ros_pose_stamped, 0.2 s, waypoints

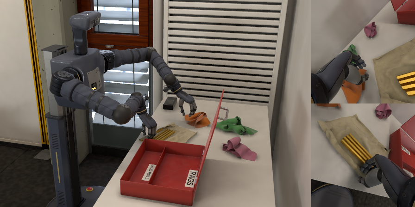R 389 74 821, -23 3 -97, 97 -9 -23, 16, tips 15 31 125, 21 62 125, 4 63 126, -12 63 122, -28 65 109. L 566 254 899, 7 -1 -100, -99 12 -7, 23, tips 15 -28 124, 21 -65 125, 4 -66 125, -13 -66 121, -27 -68 110. Base. Camera 1031 -1624 1747, -31 87 -38, 94 33 0
right_pose: {position: {x: 0.3886, y: 0.0738, z: 0.8213}, orientation: {x: -0.734, y: -0.669, z: 0.076, w: 0.090}}
right_gripper: {position: 0.0164}
right_thumb: {thumb_x: 0.0151, thumb_y: 0.0310, thumb_z: 0.1246}
right_index: {index_x: 0.0210, index_y: 0.0618, index_z: 0.1251}
right_middle: {middle_x: 0.0040, middle_y: 0.0629, middle_z: 0.1256}
right_ring: {ring_x: -0.0122, ring_y: 0.0626, ring_z: 0.1217}
right_little: {little_x: -0.0277, little_y: 0.0648, little_z: 0.1093}
left_pose: {position: {x: 0.5656, y: 0.2540, z: 0.8987}, orientation: {x: -0.664, y: 0.747, z: -0.027, w: 0.023}}
left_gripper: {position: 0.0225}
left_thumb: {thumb_x: 0.0149, thumb_y: -0.0280, thumb_z: 0.1245}
left_index: {index_x: 0.0210, index_y: -0.0654, index_z: 0.1250}
left_middle: {middle_x: 0.0043, middle_y: -0.0656, middle_z: 0.1253}
left_ring: {ring_x: -0.0128, ring_y: -0.0658, ring_z: 0.1212}
left_little: {little_x: -0.0275, little_y: -0.0680, little_z: 0.1096}
base: {forward: 0.0000, left: 0.0000, turn_left: 0.000}

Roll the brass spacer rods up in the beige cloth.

right_pose: {position: {x: 0.3854, y: 0.0734, z: 0.8183}, orientation: {x: -0.732, y: -0.669, z: 0.082, w: 0.093}}
right_gripper: {position: 0.0171}
right_thumb: {thumb_x: 0.0147, thumb_y: 0.0308, thumb_z: 0.1242}
right_index: {index_x: 0.0210, index_y: 0.0603, index_z: 0.1251}
right_middle: {middle_x: 0.0039, middle_y: 0.0649, middle_z: 0.1256}
right_little: {little_x: -0.0276, little_y: 0.0647, little_z: 0.1093}
left_pose: {position: {x: 0.5658, y: 0.2541, z: 0.8985}, orientation: {x: -0.663, y: 0.748, z: -0.027, w: 0.023}}
left_gripper: {position: 0.0224}
left_thumb: {thumb_x: 0.0151, thumb_y: -0.0283, thumb_z: 0.1247}
left_middle: {middle_x: 0.0043, middle_y: -0.0662, middle_z: 0.1252}
left_ring: {ring_x: -0.0127, ring_y: -0.0663, ring_z: 0.1216}
left_little: {little_x: -0.0274, little_y: -0.0682, little_z: 0.1096}
